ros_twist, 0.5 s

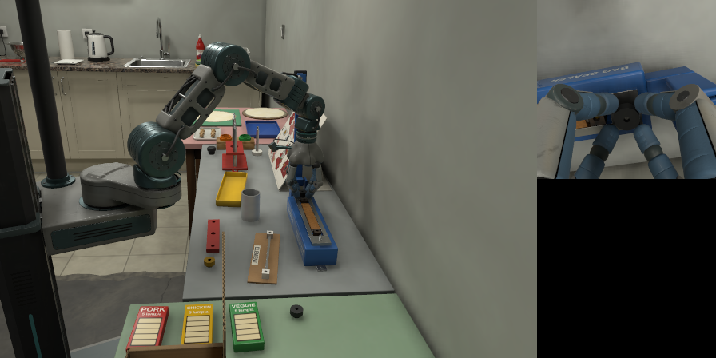R 602 -101 84, 0 -1 -100, 97 23 0, 31, tips 0 -25 157, 25 0 157, 0 25 157, -25 0 157. Base. Camera -41 -1092 608, 43 82 -39, 89 -45 3

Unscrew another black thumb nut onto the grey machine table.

twist: {linear: {x: 0.000, y: 0.003, z: 0.001}, angular: {x: 0.01, y: -0.01, z: 0.70}}
gripper: {position: 0.026}
thumb: {thumb_x: 0.000, thumb_y: 0.003, thumb_z: 0.000}
index: {index_x: -0.002, index_y: 0.000, index_z: 0.001}
middle: {middle_x: 0.000, middle_y: -0.001, middle_z: 0.000}
ring: {ring_x: 0.012, ring_y: 0.000, ring_z: 0.000}
cmd_vel: {linear: {x: 0.000, y: 0.000}, angular: {z: 0.000}}
